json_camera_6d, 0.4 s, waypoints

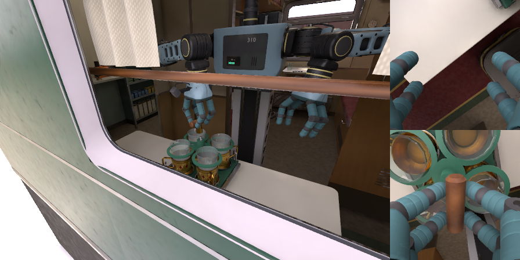R 13 -29 588, 5 89 45, -62 -33 71, 14, tips 18 -14 131, 19 16 131, -19 15 131, -19 -15 130. L 297 -10 534, -21 91 36, -31 -41 86, 74, tips 19 45 131, 19 -45 131, -19 -45 131, -19 45 131. Base. Camera 1154, -5 -90 -44
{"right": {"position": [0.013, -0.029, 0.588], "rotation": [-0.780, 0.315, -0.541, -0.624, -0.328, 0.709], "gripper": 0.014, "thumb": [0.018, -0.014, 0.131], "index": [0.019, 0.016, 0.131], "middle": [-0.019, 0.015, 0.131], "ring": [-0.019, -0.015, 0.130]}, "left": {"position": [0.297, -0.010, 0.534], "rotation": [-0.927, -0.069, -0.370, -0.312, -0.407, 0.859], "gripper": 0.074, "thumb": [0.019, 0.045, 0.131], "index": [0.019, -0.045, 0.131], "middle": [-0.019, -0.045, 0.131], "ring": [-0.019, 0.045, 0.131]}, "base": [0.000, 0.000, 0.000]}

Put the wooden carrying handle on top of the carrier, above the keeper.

{"right": {"position": [0.019, -0.021, 0.582], "rotation": [-0.745, 0.325, -0.582, -0.665, -0.304, 0.682], "gripper": 0.000, "thumb": [0.018, -0.003, 0.126], "index": [0.019, -0.002, 0.124], "middle": [-0.019, 0.000, 0.124], "ring": [-0.019, 0.000, 0.124]}, "left": {"position": [0.297, -0.010, 0.534], "rotation": [-0.928, -0.079, -0.364, -0.303, -0.409, 0.861], "gripper": 0.073, "thumb": [0.019, 0.045, 0.131], "index": [0.019, -0.045, 0.131], "middle": [-0.019, -0.045, 0.131], "ring": [-0.019, 0.045, 0.131]}, "base": [-0.001, 0.000, 0.000]}
